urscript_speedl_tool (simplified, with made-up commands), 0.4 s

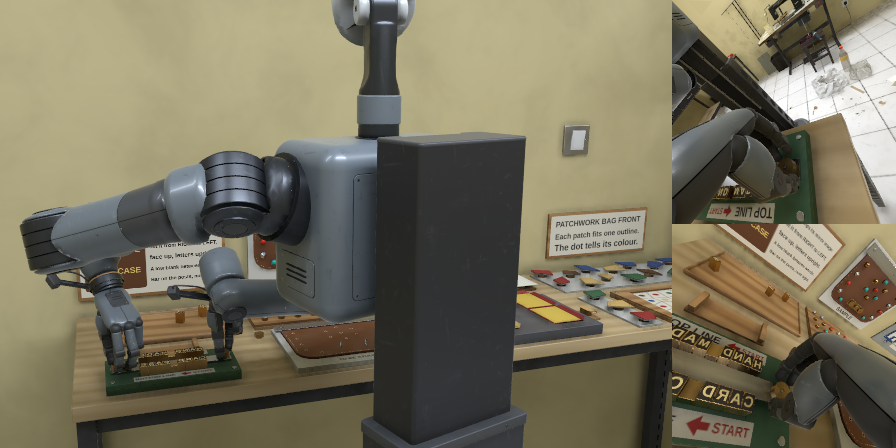R -226 536 1340, -1 100 3, -4 -3 100, 25, tips 17 25 123, 25 65 125, 6 68 123, -13 42 57. L -414 536 1272, 1 100 -1, -68 1 74, 27, tips 17 -25 124, 25 -69 125, 6 -69 125, -13 -40 67. Base. Camera 578, 0 21 98, 100 0 0

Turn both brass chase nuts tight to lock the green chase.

right: speedl(in_tool([-0.001, -0.002, -0.002, 0.00, 0.00, -0.17]), a=5)
right: rq_move(193)
right: set_thumb([0.000, 0.000, 0.000])
right: set_index([0.000, 0.000, 0.000])
right: set_middle([0.000, -0.006, 0.000])
right: set_ring([0.000, 0.000, 0.000])
left: speedl(in_tool([0.000, 0.003, -0.004, 0.00, -0.01, -0.28]), a=5)
left: rq_move(182)
left: set_thumb([0.000, 0.000, 0.000])
left: set_index([0.000, 0.000, 0.000])
left: set_middle([0.000, 0.000, 0.000])
left: set_ring([0.000, 0.000, 0.000])
set_base([0.000, 0.000, 0.000])
